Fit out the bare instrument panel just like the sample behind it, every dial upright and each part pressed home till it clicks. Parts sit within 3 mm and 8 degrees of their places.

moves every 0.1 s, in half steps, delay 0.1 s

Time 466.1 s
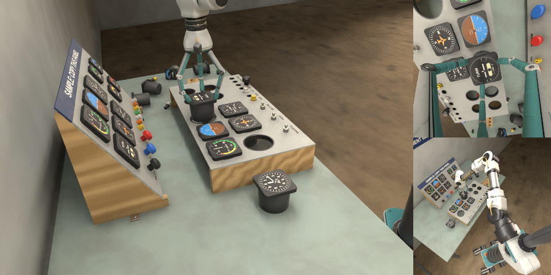C532 R489607485500600499412500547081t500455698i542524700m459525700e552473517

R504548499t500530494i459476488m542475488
R504552499i460477489m541475489
R504548499t500529495m540476489
R504542499t500528495i461478490
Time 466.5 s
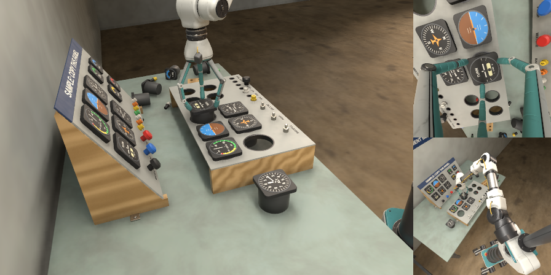C532 R489616485500600500412501547081t500455698i542524700m459525700e549477513

R504530499t500524496i465480491m536478491
Rt500509499i482490497m518488497
R504504501t500493501i502501500m498500500
Rt500487501i509505500m491505500
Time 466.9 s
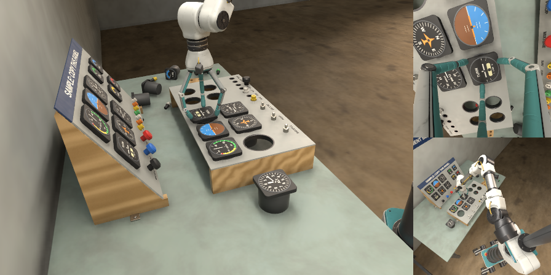C532 R489621485500600500412500547081t500454698i541523699m459523700e547479512

Rt500487501i512507500m489507500
Rt500493500i508505500m492505500
Rt500499500i502501500m498501500
hold
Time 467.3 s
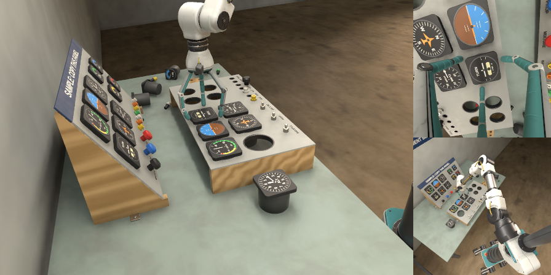C532 R489621485500600500412500547105t500441699i551529700m449530700e547479512

hold
R504498499
R502502499
R502504499
R502508499
R504508499
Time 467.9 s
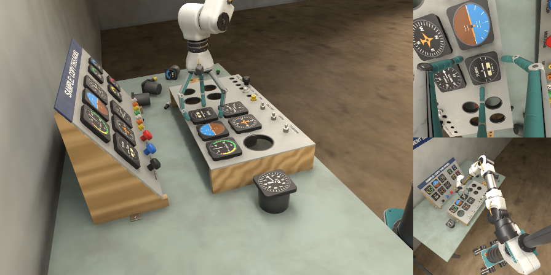C532 R489622485500600500412500547105t500441699i551529700m449530700e547480511

R504508499t500506500i495498500m505497500
Rt500511500i490495500m509494500
R502502499t500512500i490494500m510494500
Rt500499500i497498500m500500499
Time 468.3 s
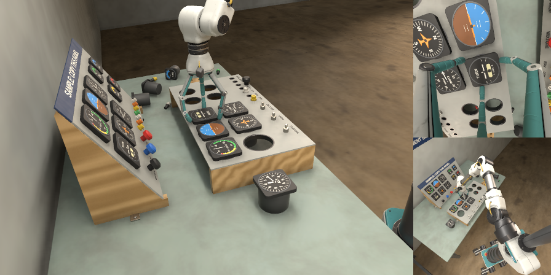C532 R489624485500600500412500547092t500447700i545527700m454527700e546481511

Rt500510499i488492499m513492499
Rt500522497i474484496m527484496
Rt500532495i463479492m537478492
Ri464479492
Ri465478492
hold
Rm535477492
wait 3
R502488501
R502472501
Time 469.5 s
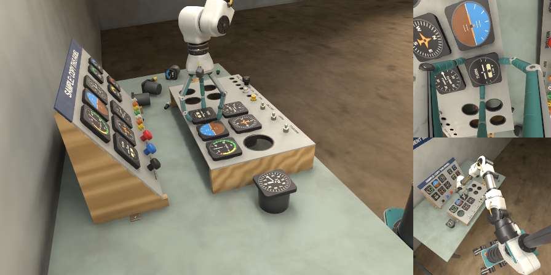C532 R489624485500600500412500547089t500449699i543526699m456526699e546481511

R502450501i466476492
R504428501
R506414498e525472528
R506406498
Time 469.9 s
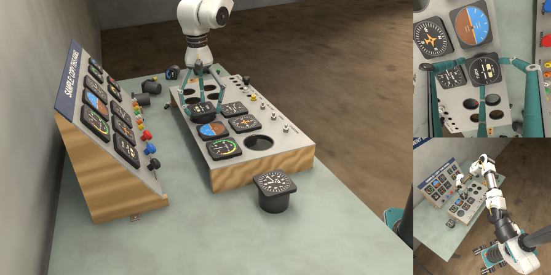C532 R489615485500600500412500547089t500449699i543526699m456526699e550476514

R513416496500490500500
R530436495500472500500m534476492
R550456492500452500500
R562466490500434500500
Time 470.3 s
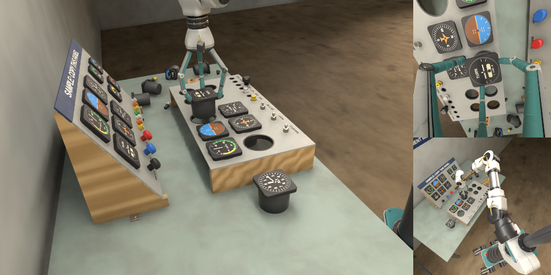C532 R492604484500600500407500536089t500448699i543526699m456526699e555470519

R558472491500438500500
R540480494500458500500
hold
hold
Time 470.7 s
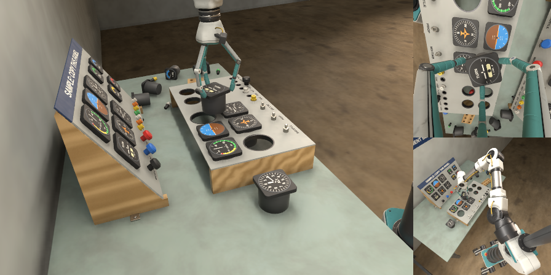C532 R499601483500600500400500509089t500448699i543526699m456526699e559466522

hold
hold
R523488493500474500500
R544482487500450500500i467475492m534475492
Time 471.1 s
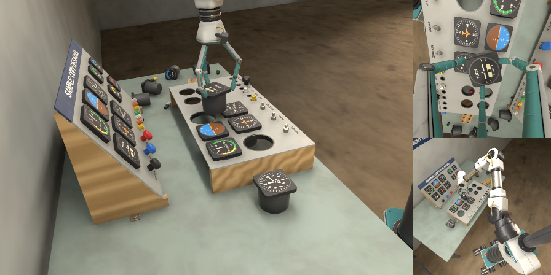C532 R500601483500600500400500506089t500448699i543526699m456526699e559466522

R559476481500428500500e520492517
R562476478500422500500e520492517
R560478476500420500500e515496514
R555484473500420500500
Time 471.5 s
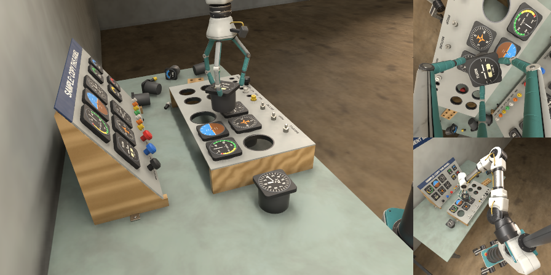C532 R509598480500600500406500466089t500448699i544526699m456526699e563463525

R546488472500428500500
R538490472500436500500
R533492471500442500500
R531494470500442500500
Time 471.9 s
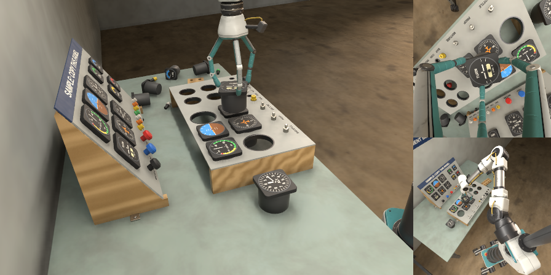C532 R515597476500600500426500433089t500448699i544526699m456526699e564461525

R532496468499436498500m533474492
R535496463498428499500e491512497
R536496460498422501500e491512497
R540496457498418501500e490512495
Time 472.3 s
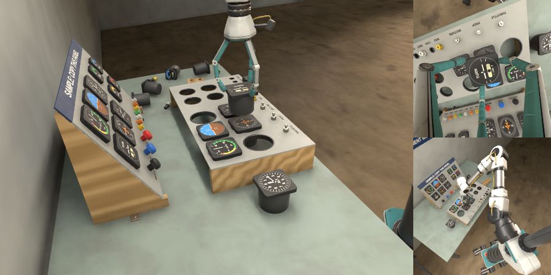C532 R520597471501600499457500410089t500448699i544526699m456525699e564462525

R540496459498418501500e486512489
R540496459500420500500e486508489
R535494463500428500500
R532494468500438500500
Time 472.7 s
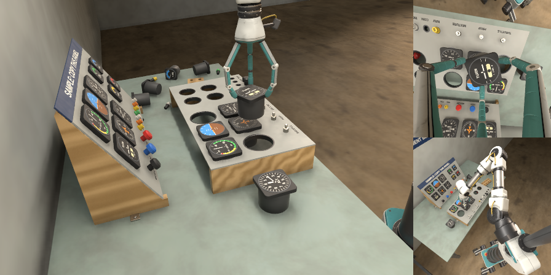C532 R526597464501600500501500400089t500448699i544526699m456525699e562462524

R529496471498442501500
R526498469498442501500
R525500465498434501500
R523500458498428501500e478516481
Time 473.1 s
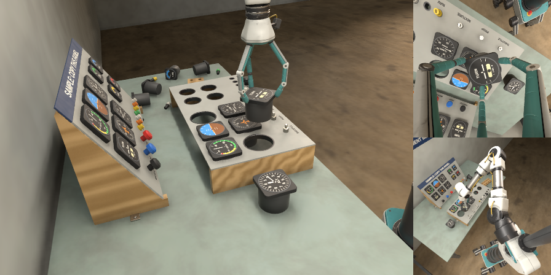C532 R530597459501600499534499406089t500448699i544526699m456525699e561462522

R515506452500422500500e469526478
R506510448500422500500
R491516448500428500500
R477522450498436501500
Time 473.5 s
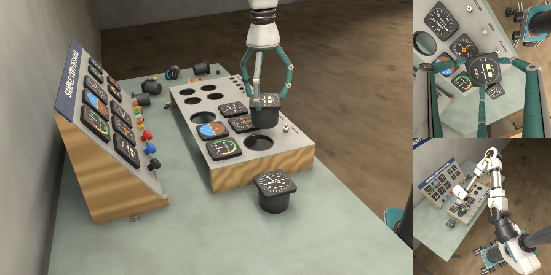C532 R531599451501600500570499429089t500448699i544526699m456525699e555466518

R472530456498448501500
R475534464498460501500i468475492m533474492
R484528475498474501500
R492516486500484500500
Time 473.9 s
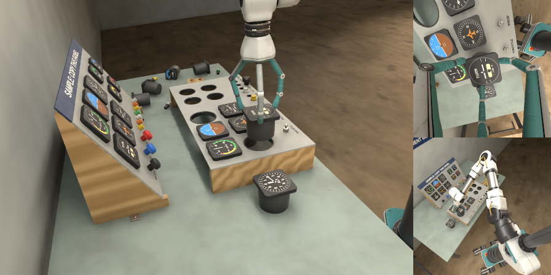C532 R527605445502600499586498449089t500448699i544525699m456525699e550472512

hold
R501498498
hold
R502496499
hold
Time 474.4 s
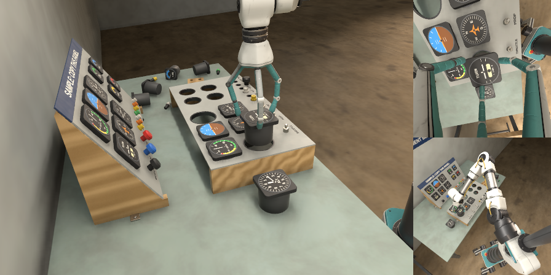C532 R526606444502600500588498452089t500448699i544525699m456525699e548473511

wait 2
R504508499500498500500t500545490i453466484m548466484
R504520499501496498500t500548489i449464482m552463482
R504536499t500549488i448463481m552463481
R502548499501496498500t500547489
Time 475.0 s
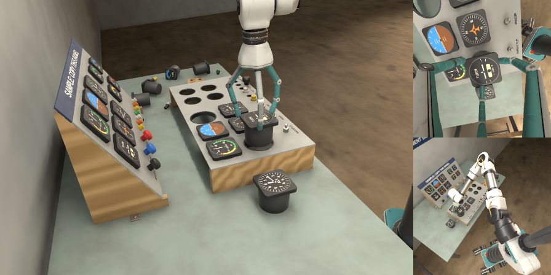C532 R526608444503600500588498453088t500448699i543525699m456525699e547475510

R502558501
R503566503
R502564501
R504560501
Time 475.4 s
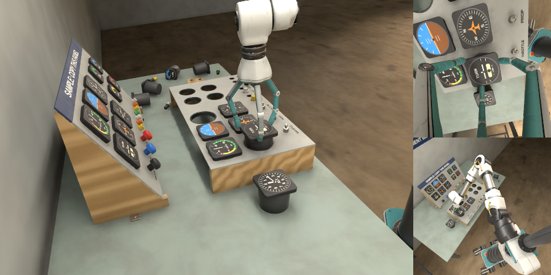C532 R526619444504600501589497454088t500448699i543525699m456525699e543481506

R504554501
R504546501
R504538501i444467480m555467481
R502534501
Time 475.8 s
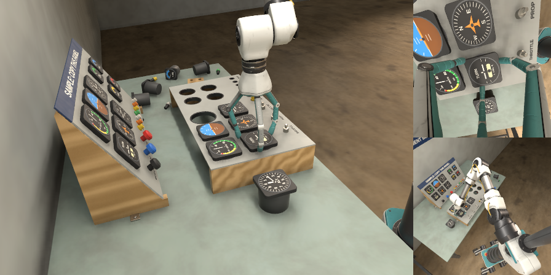C532 R526625444502600500589498454088t500448698i544525699m457525699e542484503

R502520501
R502506501e501510502
R502492501
R502482501
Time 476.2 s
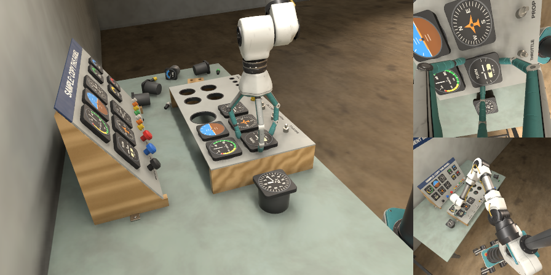C532 R526624444502600500589498454088t500449698i543526699m458527699e542484504

R502480501
hold
hold
hold
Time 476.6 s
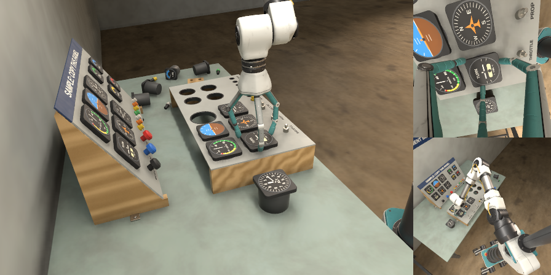C532 R526624444503600500589497454088t500449698i543527699m458527699e543483505

R504490499t500535494i457473488m543474488
R504494499t500512499i485491498m515491498
Rt500499500i501500500m499500500
R505490496
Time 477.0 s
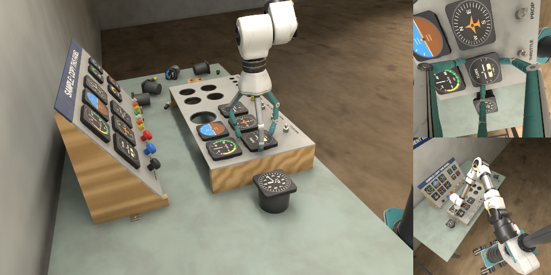C532 R526624444503600500589498454090t500448698i544527700m457527699e543483505

R508474485i500501500m499500500
R510460470500500500500t500501500
R513462452t500497500i503502500m497502500
R512474436501500502500t500497501i502500500m497501500
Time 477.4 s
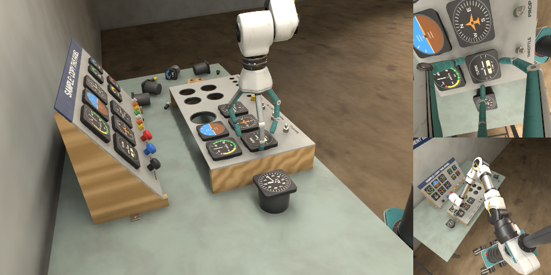C532 R527620441503600500589497454092t500447698i545528700m456527699e543483505

R513488430501502502500t500494501i506502500m493503500
R512494426t500499501i502500500m497500500
R510494422t500495501i505502500m495502501
R514494419499500502500t500498500i502501499m498501500
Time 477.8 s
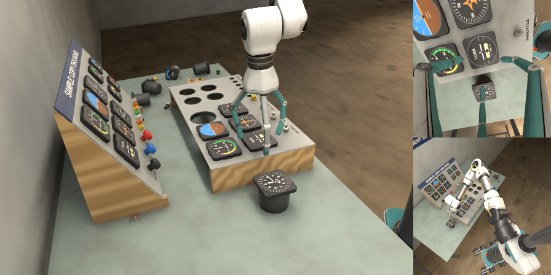C532 R528618430502600500589498453103t500442699i550530700m450529699e540489500

R516494418t500496500i504502500m496502500
R514494421499500502500t500497500i503501500
R513494423t500497500i503501500m497501500
R512496426499502502500t500498500i502501500m498501500
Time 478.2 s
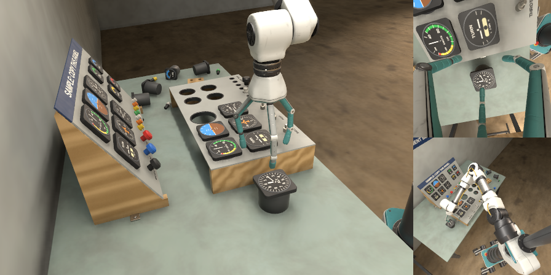C532 R530617416501600500589499453113t500437699i554531700m446532700e537496494

R512506436i502501500
R510518449t500499500
R507518467501500502500
R505514480
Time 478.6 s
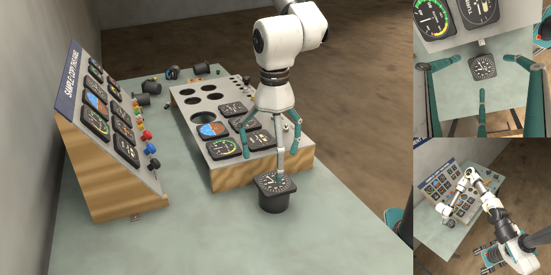C532 R531619406501600500588499453116t500435699i556532700m444532700e535503487

R503506491
hold
hold
R504498501
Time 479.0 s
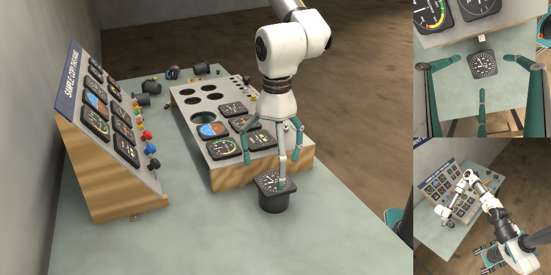C532 R531620404500600500588500453116t500435699i556532700m444532700e535505486

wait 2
R501516502
R497534505
R497550505
R499552502t500503500i498499500m502499500
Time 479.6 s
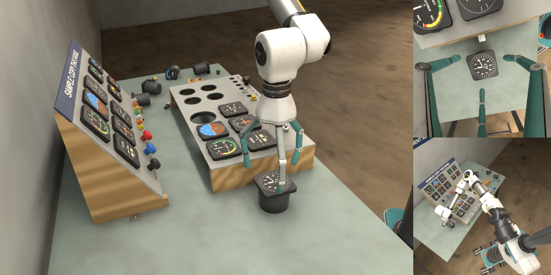C532 R531625404500600500588500453116t500435699i556532700m444532700e535507485

R501538502t500509500i493496500m507496500
R502522501t500512500i490494500m510494500
Rt500512500i490494500m510494500
Rt500512500i490494500m510494500
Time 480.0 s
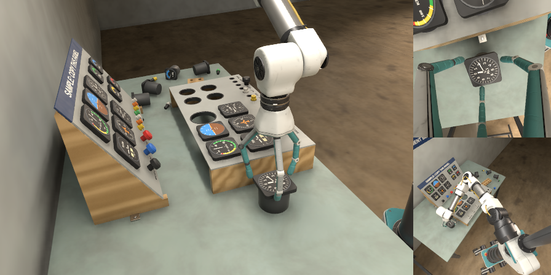C532 R531630405500600500588500453094t500446699i546527700m454527700e535509483

Rt500501500i496498500m501500500
Rt500511499i487492499m513492499
Rt500522497i473484495m527484495
R505492503t500532495i463479492m537478492
R507462508i464479492
R512424519t500530495i465478492m536477492
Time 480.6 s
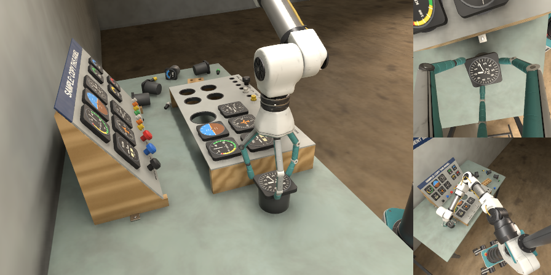C532 R531630405500600500588500453089t500449699i543527699m456527699e535509484

R521386542i465477492
R529366569m535476492
R528364596e538386599
R518374611e551384610
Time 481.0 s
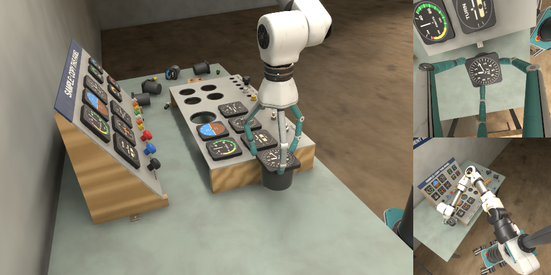C532 R534611414499600500588500453089t500449699i543527699m456527699e537494495

R500402619
R483430620i466476492
R470460609
R461478601
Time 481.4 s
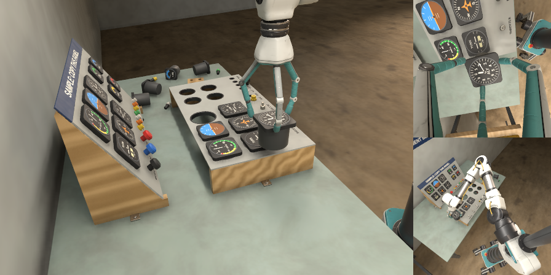C532 R532598432500600500588500453089t500449699i543526699m457527699e547478511

R449490609
R437494621
R434494630t500529496i466476492m534475492
R435494627e542470536
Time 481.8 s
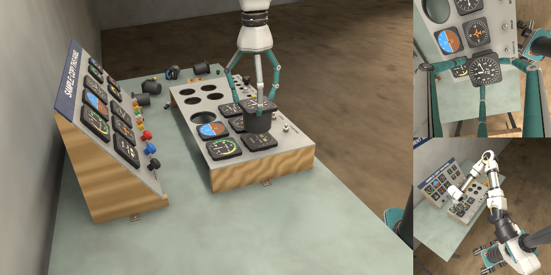C532 R522597451500600500588500453089t500449699i543526699m457527699e555469518

R443494613
R448496599
R437500598
R418504603
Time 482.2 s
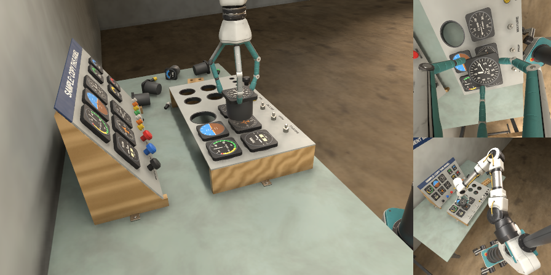C532 R512598469500600500588499453089t500449699i543526699m456526699e560465523

R394514600501502502500
R380524587
R389534564
R414538540502500501500
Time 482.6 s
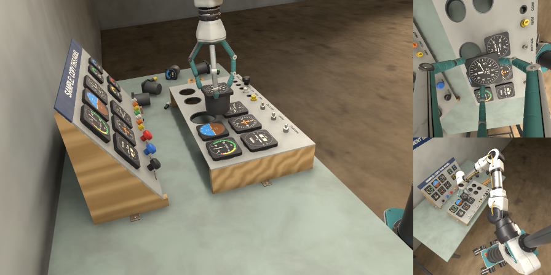C532 R494602483500600499588499452089t500449699i543526699m456526699e557470522

R448530522i467475492m534474492
R474516510
hold
R499498502
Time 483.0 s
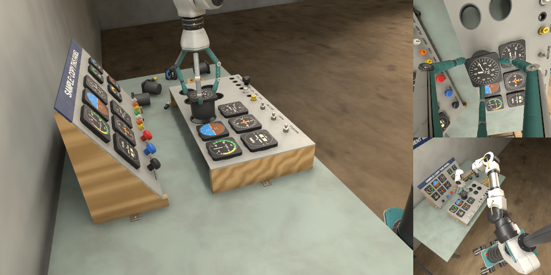C532 R487606486500600500588500452089t500448699i544526699m456526699e553475519

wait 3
R504494499
hold
hold
Rm533474492
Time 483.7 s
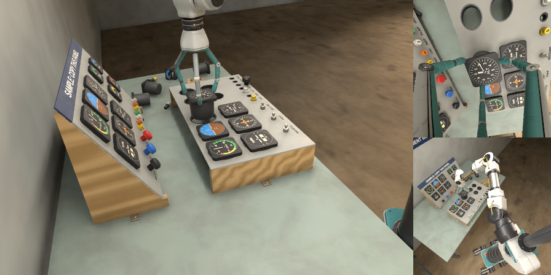C532 R487606486500600500588500452089t500448699i544526699m456526699e553475519

hold
R504494499
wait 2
R504506499498500499500t500543491i452467484m548465484
R502520501495498497500t500547489i448464481m552463481
R502536501i448464481m553463480
R502548499
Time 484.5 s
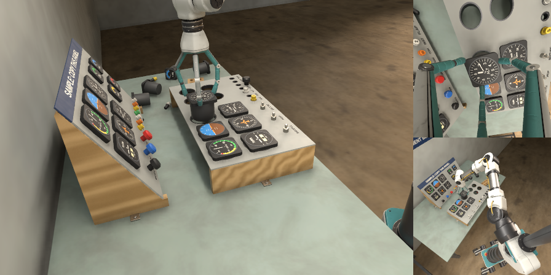C532 R487610486501600498588498453088t500448699i543526699m457526699e552477518

R504558499
R504564499
R504564499
R504560499
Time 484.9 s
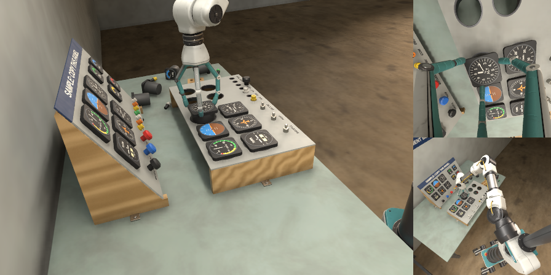C532 R487620486501600498588498453088t500448699i543525699m457526699e548482514

R502552499
R504544501500500500500
R504538501i445467481m556467481
R504534501
